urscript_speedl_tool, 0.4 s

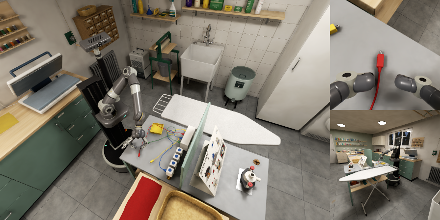R -279 1192 615, -9 80 -60, -99 -13 -2, 26, tips 0 -26 158, 30 125 157, 0 24 160, -30 124 157. Base. Camera 2134, -3 75 66, 100 4 0

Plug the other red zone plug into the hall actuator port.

speedl(in_tool([0.008, -0.004, 0.055, 0.00, 0.00, 0.00]), a=5)
rq_move(211)
set_thumb([0.000, 0.000, 0.000])
set_index([0.000, -0.004, 0.003])
set_middle([0.000, 0.000, 0.000])
set_ring([0.000, 0.000, 0.000])
set_base([0.000, 0.000, 0.000])
